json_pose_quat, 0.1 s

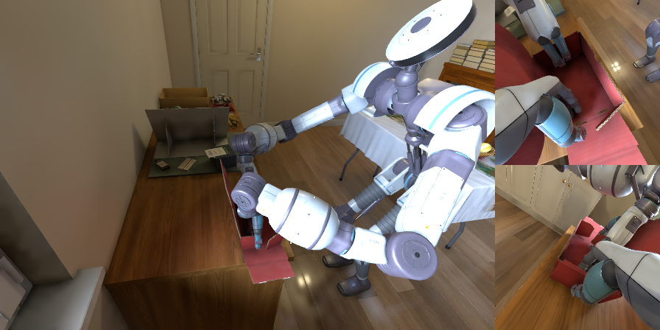R 712 15 32, 0 -2 -100, 6 100 -2, 10, tips 22 49 152, 30 79 152, 6 80 153. L 748 220 34, -10 42 -90, -4 90 43, 33, tips 22 -33 153, 30 -87 155, 5 -86 155. Base. Camera 926 737 726, -21 -80 -56, -97 23 4
{"right": {"position": [0.712, 0.015, 0.032], "rotation": [0.001, -0.028, -1.000, 0.009], "gripper": 0.010, "thumb": [0.022, 0.049, 0.152], "index": [0.030, 0.079, 0.152], "middle": [0.006, 0.080, 0.153]}, "left": {"position": [0.748, 0.220, 0.034], "rotation": [0.042, 0.032, -0.975, -0.218], "gripper": 0.033, "thumb": [0.022, -0.033, 0.153], "index": [0.030, -0.087, 0.155], "middle": [0.005, -0.086, 0.155]}, "base": [0.000, 0.000, 0.000]}

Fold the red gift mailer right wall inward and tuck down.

{"right": {"position": [0.713, 0.016, 0.029], "rotation": [0.002, -0.028, -1.000, 0.009], "gripper": 0.000, "thumb": [0.025, 0.073, 0.142], "index": [0.029, 0.067, 0.149], "middle": [0.006, 0.075, 0.151]}, "left": {"position": [0.751, 0.209, 0.068], "rotation": [0.046, 0.030, -0.974, -0.221], "gripper": 0.022, "thumb": [0.023, -0.043, 0.152], "index": [0.029, -0.081, 0.154], "middle": [0.006, -0.083, 0.154]}}
